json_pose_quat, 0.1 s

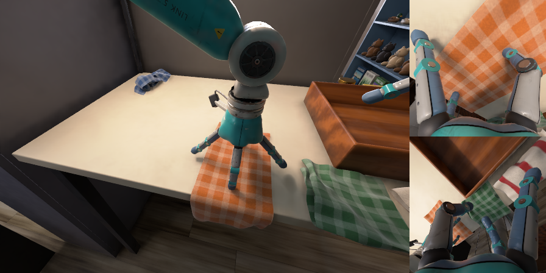R 401 -237 172, 28 0 -96, -96 2 -28, 26, tips 0 -20 123, 90 0 114, 0 20 123, -96 0 109. L 406 15 12, 0 0 -100, 100 2 0, 110, tips 0 60 123, 92 0 112, 0 -63 123, -96 0 109. Base. Head 14 40. Camera 158 21 281, 74 19 -65, 25 -97 0
{"right": {"position": [0.401, -0.237, 0.172], "rotation": [0.100, -0.695, 0.706, -0.097], "gripper": 0.026, "thumb": [0.000, -0.020, 0.123], "index": [0.090, 0.000, 0.114], "middle": [0.000, 0.020, 0.123], "ring": [-0.096, 0.000, 0.109]}, "left": {"position": [0.406, 0.015, 0.012], "rotation": [0.001, -0.700, -0.714, -0.001], "gripper": 0.110, "thumb": [0.000, 0.060, 0.123], "index": [0.092, 0.000, 0.112], "middle": [0.000, -0.063, 0.123], "ring": [-0.096, 0.000, 0.109]}, "base": [0.000, 0.000, 0.000], "head": [0.248, 0.701]}

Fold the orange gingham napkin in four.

{"right": {"index": [0.093, 0.000, 0.111]}, "left": {"position": [0.414, 0.015, 0.011], "rotation": [0.003, -0.701, -0.714, 0.001], "gripper": 0.112, "thumb": [0.000, 0.063, 0.123], "index": [0.095, 0.000, 0.109]}, "head": [0.248, 0.699]}
